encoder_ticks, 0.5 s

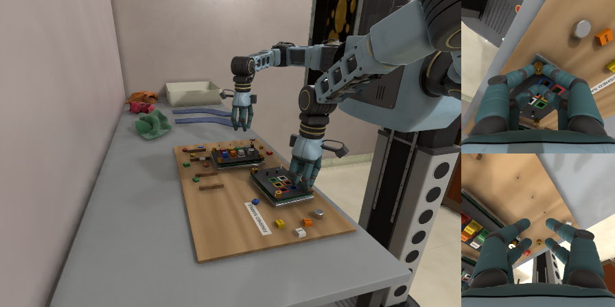R joints 91 81 -96 124 -92 86 -9, 382 -317 93, 0 0 -100, -62 -78 0, 22, tips 18 -19 131, 19 19 131, -19 19 131, -19 -19 131. L joints 119 27 -130 128 -86 52 130, 343 80 54, 4 -5 -100, 78 62 0, 8, tips 19 13 130, 19 -12 130, -19 -4 131, -19 6 131. Torso joints 650. Base. Camera 693 629 403, -25 -89 -39, -96 27 0
3082,2974,960,3461,996,3026,1949,22,18,-19,131,19,19,131,-19,19,131,-19,-19,131,3401,2358,572,3502,1072,2645,3522,8,19,13,130,19,-12,130,-19,-4,131,-19,6,131,650,0,0,2048

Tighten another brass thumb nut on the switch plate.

3082,2975,960,3462,996,3026,1948,22,18,-20,131,19,19,131,-19,19,131,-19,-19,131,3384,2368,591,3510,1090,2655,3046,0,19,-10,118,19,22,108,-19,31,103,-19,-29,104,650,0,0,2048
